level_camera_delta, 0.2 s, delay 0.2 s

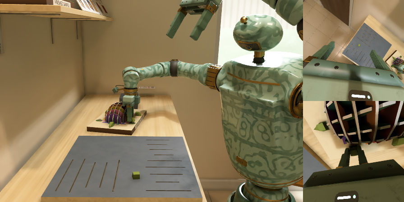R -97 440 1317, -1 100 -1, 20 1 98, 23. L 81 17 751, -48 85 -23, -43 0 90, 110. Base. Camera 490, 0 26 97, 100 -2 0

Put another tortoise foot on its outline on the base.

R500509499500500500477 L500500500 B500500500
